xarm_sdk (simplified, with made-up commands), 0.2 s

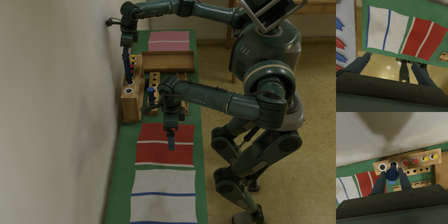R 608 -86 319, 21 2 -98, 2 -100 -1, 32. L 394 367 301, 0 0 -100, 0 -100 0, 110. Base. Camera 346 1184 1195, 5 -72 -69, -100 -3 -4
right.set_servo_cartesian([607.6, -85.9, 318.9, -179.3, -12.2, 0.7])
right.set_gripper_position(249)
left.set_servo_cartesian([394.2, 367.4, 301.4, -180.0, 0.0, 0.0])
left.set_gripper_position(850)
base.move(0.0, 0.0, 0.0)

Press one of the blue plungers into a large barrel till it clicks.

right.set_servo_cartesian([606.6, -85.9, 314.6, -179.3, -12.2, 0.7])
right.set_gripper_position(188)
